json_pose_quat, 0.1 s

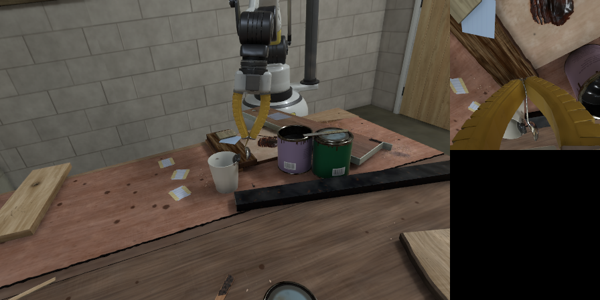R 592 -187 83, 15 -16 -98, 15 98 -14, 0. Camera 1203 -249 380, -88 -1 -47, 6 99 -12
{"arm": {"position": [0.592, -0.187, 0.083], "rotation": [0.080, 0.071, 0.991, -0.075], "gripper": 0.000}}

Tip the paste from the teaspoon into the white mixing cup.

{"arm": {"position": [0.591, -0.190, 0.070], "rotation": [0.077, 0.059, 0.983, -0.156]}}
